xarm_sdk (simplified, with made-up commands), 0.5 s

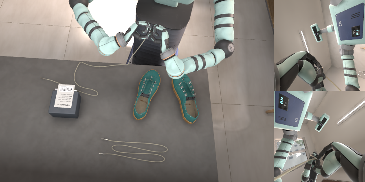R 430 -11 277, -19 98 -11, -51 0 86, 0, tips 15 31 91, 16 45 92, 5 36 62. L 413 -19 267, -36 -92 -13, 48 -7 -87, 0, tips 15 -32 90, 16 -44 92, 5 -37 56. Base. Camera 1020 50 1014, -39 -5 -92, -28 96 6
right.set_servo_cartesian([429.8, -11.0, 277.0, 97.3, 30.0, -165.2])
right.set_gripper_position(0)
right.move_thumb(14.6, 30.6, 90.9)
right.move_index(16.1, 44.8, 92.0)
right.move_middle(5.1, 36.5, 62.2)
left.set_servo_cartesian([413.1, -18.8, 267.4, -98.3, 27.9, 154.8])
left.set_gripper_position(0)
left.move_thumb(15.0, -32.2, 90.2)
left.move_index(15.9, -43.9, 91.9)
left.move_middle(5.2, -37.3, 56.3)
base.move(0.0, 0.0, 0.0)

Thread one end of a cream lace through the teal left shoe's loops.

right.set_servo_cartesian([429.8, -10.6, 277.4, 97.3, 30.0, -165.2])
right.move_thumb(15.4, 35.7, 88.5)
right.move_index(16.7, 39.3, 89.4)
right.move_middle(5.1, 36.5, 59.1)
left.set_servo_cartesian([413.2, -18.5, 267.3, -98.3, 27.9, 154.8])
left.set_gripper_position(2)
left.move_thumb(15.2, -34.1, 89.3)
left.move_index(16.4, -41.3, 90.1)
left.move_middle(5.0, -36.9, 56.1)
base.move(0.0, 0.2, 0.0)
